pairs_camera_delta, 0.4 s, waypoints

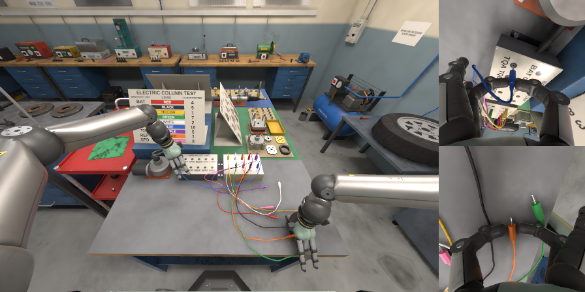R 303 373 602, 2 77 63, 16 62 -77, 18, tips 0 -19 128, 23 102 129, 0 17 130, -23 103 129. L -189 88 753, 27 67 69, -26 -64 72, 6, tips 0 13 128, 23 -77 145, 0 -11 131, -23 -78 145. Base. Head 0 44. Camera 688, 0 -72 -70

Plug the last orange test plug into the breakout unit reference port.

R: position x=+1 y=+2 z=+1 rotation rx=-0.7 ry=-0.4 rz=+0.0 grip=+1 thumb thumb_x=+0 thumb_y=+0 thumb_z=+1 index index_x=+0 index_y=+0 index_z=+0 middle middle_x=+0 middle_y=+0 middle_z=+0 ring ring_x=+0 ring_y=-1 ring_z=+0 | L: position x=+0 y=+7 z=+7 rotation rx=-0.7 ry=+0.4 rz=-0.1 grip=-6 thumb thumb_x=+0 thumb_y=-17 thumb_z=-12 index index_x=+0 index_y=+0 index_z=+0 middle middle_x=+0 middle_y=+28 middle_z=-22 ring ring_x=+0 ring_y=+0 ring_z=+0 | base forward=+0 left=+0 turn_left=+0.0 | head pan=-0.1 tilt=+0.0
